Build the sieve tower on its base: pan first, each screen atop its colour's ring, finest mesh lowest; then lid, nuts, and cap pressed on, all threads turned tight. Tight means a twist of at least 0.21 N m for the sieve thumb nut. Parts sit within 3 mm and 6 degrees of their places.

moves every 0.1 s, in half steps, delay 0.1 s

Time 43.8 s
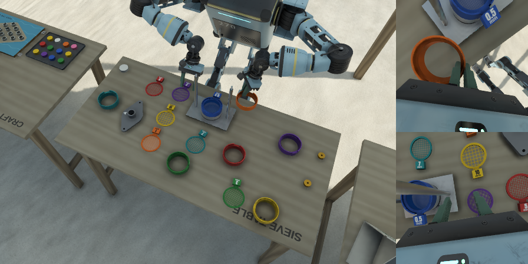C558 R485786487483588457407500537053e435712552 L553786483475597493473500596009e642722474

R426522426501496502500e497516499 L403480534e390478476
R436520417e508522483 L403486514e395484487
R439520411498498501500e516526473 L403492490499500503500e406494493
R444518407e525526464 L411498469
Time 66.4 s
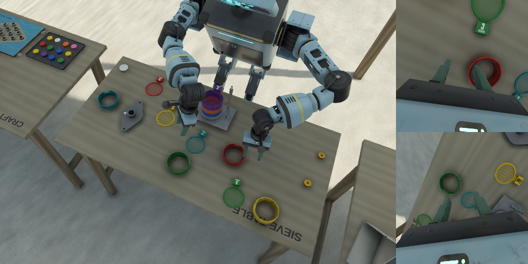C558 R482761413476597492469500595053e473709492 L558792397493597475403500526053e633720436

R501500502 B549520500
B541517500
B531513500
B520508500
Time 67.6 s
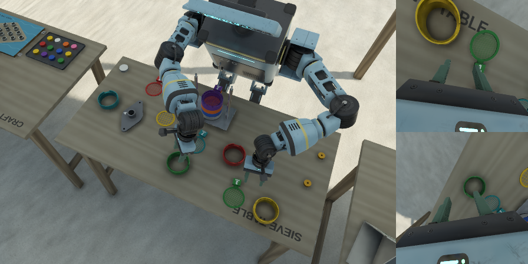C558 R481761384476597492469500595053e472709462 L557793368493597475403500526053e632720407

R500514500500500500471 L485506505
R500534500 L467514511
R497556499 L450520516
R497570499 L441522521
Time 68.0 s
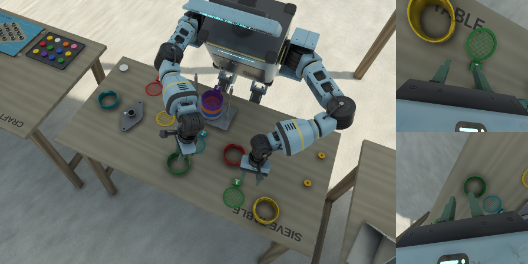C558 R481766384476597492468500595024e471710462 L553794370493597475403500526053e629721406

R500586500 L448520520
R500592500e497542493 L463516515e464504494
R499586498e502538495 L481508507e479496497
R500574500 Le496498500
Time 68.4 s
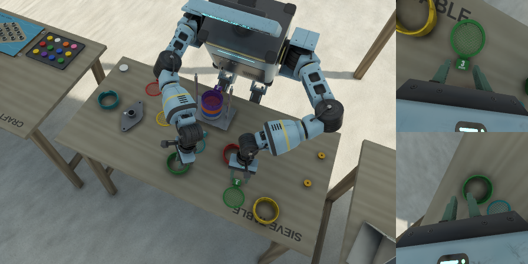C558 R480785384476597492469500595024e469719461 L543798373493597475403500526053e619723404

R500556500
R500536500
R500518500
hold
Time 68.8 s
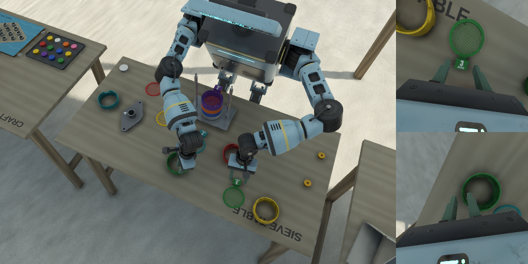C558 R480796384476597492468500595024e470726460 L542798373493597475403500526053e618723404

R500500500
hold
R500502500501500502500 L500502500
R501516502 L499510503
R504532505 L500520504498500501500
R504540505 L500530504
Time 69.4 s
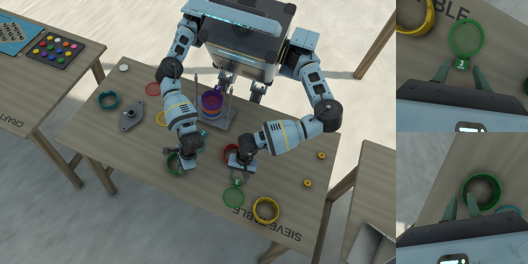C558 R481798384475597492469500595024e470727460 L542799373493597475403500526053e618723404

R503538501 L501536502
R502530499 L500532500
R500522500 L500522500
R500512500 L500512500
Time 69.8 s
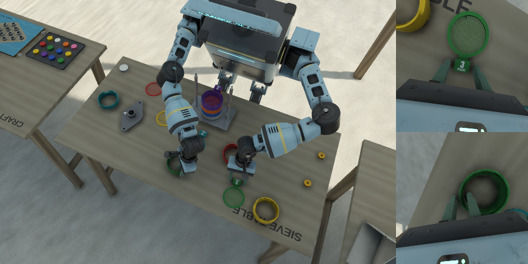C558 R481806385475597492468500595024e471732459 L542806374493596474403500526053e617727403

R500508500 L500508500
R500504500
hold
hold
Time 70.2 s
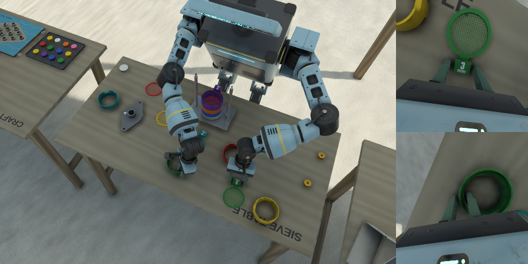C558 R481808385475597492468500595024e471733459 L542808374493596474403500526053e617728403

R500500500500500500476 L500500500499500498460
L500500500499500498460
L500500500500500500460
L500500500500500500490
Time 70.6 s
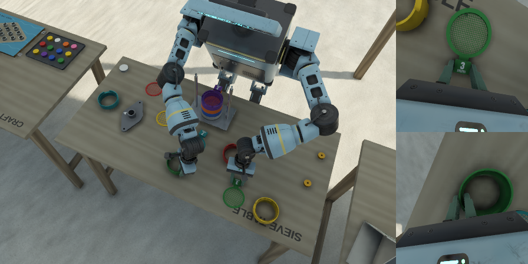C558 R481808385475597492468500595010e471733459 L542808374493596474403500526036e617728403

L500500500500500500490
L500500500500500500490
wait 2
R500498500 L500498500
R500484500500496500500 L501482502
R500464500500492500500 L501464506500502500500e510476502
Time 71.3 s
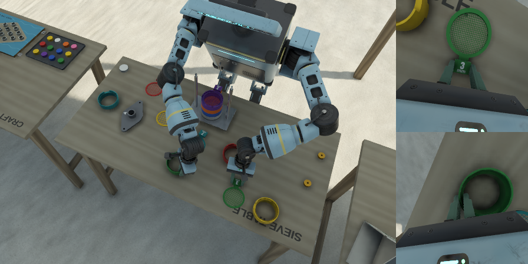C558 R481808385475597492468500595009e471733459 L542808374493596474403500526035e617728403

R497444503500480500500e474454510 L510446526500510500500e523464507
R495428509500466500500 L520438548500516500500e542458509
R491422513500454500500 L528446564500518500500
R490428516500448500500 L529464572502518499500
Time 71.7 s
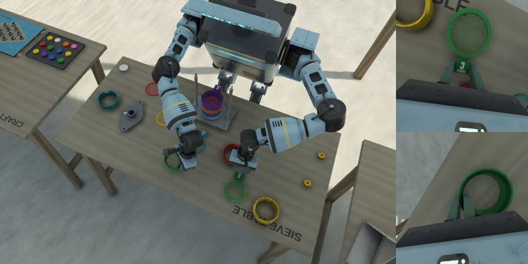C558 R480796386477596488454500589009e466724462 L545797379491596474405500532035e622721405

R488432517500444500500 L523480560502514499500
R489432518500442500500 L518492543502508499500
R488438521502444499500 L510498522
R486442522502444499500e457470535
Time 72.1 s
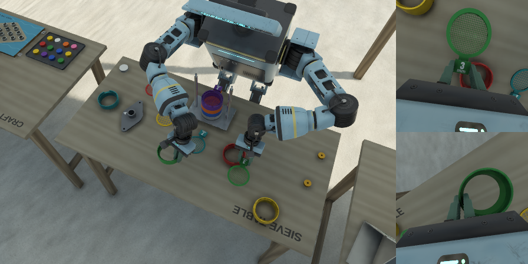C558 R478781390484596479422500562009e453714469 L550792392489596475409500542035e630718407

R486444522500442500500e458474537
R487442524500442500500e459480539
R485442529502444499500e463484535
R483442530501444502500e463486539
